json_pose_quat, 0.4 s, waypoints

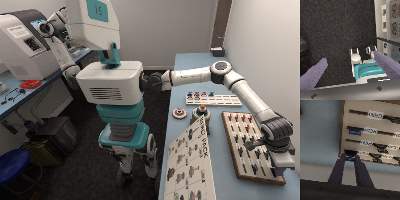R -217 -773 73, -1 -38 -93, 100 -1 0, 25. L 335 163 433, 0 0 -100, 0 -100 0, 128. Base. Camera -566 -377 700, 75 22 -62, 20 -97 -11
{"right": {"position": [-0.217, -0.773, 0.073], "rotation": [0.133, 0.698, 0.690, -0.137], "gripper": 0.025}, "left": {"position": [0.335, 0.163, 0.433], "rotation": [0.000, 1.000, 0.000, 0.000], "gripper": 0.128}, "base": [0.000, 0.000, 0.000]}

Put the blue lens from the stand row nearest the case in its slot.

{"right": {"position": [-0.216, -0.773, 0.066], "rotation": [0.130, 0.704, 0.685, -0.136], "gripper": 0.000}, "left": {"position": [0.335, 0.164, 0.434]}}
